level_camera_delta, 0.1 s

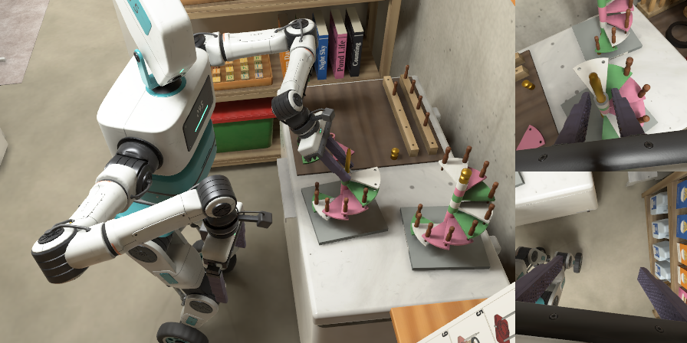R -119 994 581, 0 100 0, -26 0 -97, 128. L 170 1067 913, 59 79 -17, -28 0 -96, 36. Base. Camera 1248, -5 76 65, 100 6 0

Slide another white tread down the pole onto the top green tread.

L500499500 B500500500
